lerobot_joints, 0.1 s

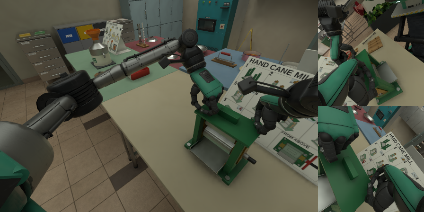R joints 93 46 -82 119 57 -83 70, 493 -86 991, -1 0 -100, 100 6 -1, 4, tips 18 34 107, 19 61 108, 7 45 63, -10 43 56, -22 42 50. L joints 85 33 -68 79 113 -91 -69, 498 73 993, 0 -1 -100, 44 90 0, 4, tips 19 -34 106, 18 -61 109, 6 -45 63, -10 -42 56, -22 -42 51. Torso joints 244. Base. Head 26 33. Camera 135 39 1307, 68 36 -64, 43 -90 -5
{"right_j1.pos": 93.4, "right_j2.pos": 46.0, "right_j3.pos": -81.7, "right_j4.pos": 119.3, "right_j5.pos": 56.6, "right_j6.pos": -83.3, "right_j7.pos": 69.8, "right_grip.pos": 4, "right_thumb_x.pos": 18.5, "right_thumb_y.pos": 33.9, "right_thumb_z.pos": 106.9, "right_index_x.pos": 18.5, "right_index_y.pos": 60.9, "right_index_z.pos": 108.4, "right_middle_x.pos": 6.6, "right_middle_y.pos": 44.9, "right_middle_z.pos": 62.8, "right_ring_x.pos": -9.8, "right_ring_y.pos": 43.3, "right_ring_z.pos": 55.6, "right_little_x.pos": -21.6, "right_little_y.pos": 41.7, "right_little_z.pos": 50.5, "left_j1.pos": 85.4, "left_j2.pos": 33.1, "left_j3.pos": -68.2, "left_j4.pos": 79.2, "left_j5.pos": 112.6, "left_j6.pos": -90.5, "left_j7.pos": -69.3, "left_grip.pos": 4, "left_thumb_x.pos": 18.7, "left_thumb_y.pos": -33.6, "left_thumb_z.pos": 106.4, "left_index_x.pos": 18.2, "left_index_y.pos": -60.7, "left_index_z.pos": 108.6, "left_middle_x.pos": 6.5, "left_middle_y.pos": -45.1, "left_middle_z.pos": 62.9, "left_ring_x.pos": -9.8, "left_ring_y.pos": -42.4, "left_ring_z.pos": 56.0, "left_little_x.pos": -21.8, "left_little_y.pos": -41.7, "left_little_z.pos": 50.6, "t1.pos": 244.2, "forward.pos": 0.0, "left.pos": 0.0, "turn_left.pos": 0.0, "pan.pos": 25.8, "tilt.pos": 33.1}

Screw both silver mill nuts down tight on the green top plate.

{"right_j1.pos": 93.5, "right_j2.pos": 46.3, "right_j3.pos": -81.8, "right_j4.pos": 119.2, "right_j5.pos": 56.8, "right_j6.pos": -82.6, "right_j7.pos": 69.0, "right_grip.pos": 0, "right_thumb_x.pos": 18.5, "right_thumb_y.pos": 34.3, "right_thumb_z.pos": 106.5, "right_index_x.pos": 18.5, "right_index_y.pos": 60.3, "right_index_z.pos": 107.9, "right_middle_x.pos": 6.6, "right_middle_y.pos": 45.0, "right_middle_z.pos": 62.7, "right_ring_x.pos": -9.9, "right_ring_y.pos": 43.5, "right_ring_z.pos": 55.4, "right_little_x.pos": -21.3, "right_little_y.pos": 41.7, "right_little_z.pos": 50.5, "left_j1.pos": 85.3, "left_j2.pos": 33.5, "left_j3.pos": -68.3, "left_j4.pos": 80.1, "left_j5.pos": 112.2, "left_j6.pos": -89.9, "left_j7.pos": -68.4, "left_grip.pos": 0, "left_thumb_x.pos": 18.7, "left_thumb_y.pos": -34.1, "left_thumb_z.pos": 105.9, "left_index_x.pos": 18.3, "left_index_y.pos": -60.2, "left_index_z.pos": 108.2, "left_middle_x.pos": 6.5, "left_middle_y.pos": -45.1, "left_middle_z.pos": 62.8, "left_ring_x.pos": -9.9, "left_ring_y.pos": -42.6, "left_ring_z.pos": 55.9, "left_little_x.pos": -21.4, "left_little_y.pos": -41.7, "left_little_z.pos": 50.5, "t1.pos": 244.1, "forward.pos": 0.0, "left.pos": 0.0, "turn_left.pos": 0.0, "pan.pos": 25.7, "tilt.pos": 33.1}
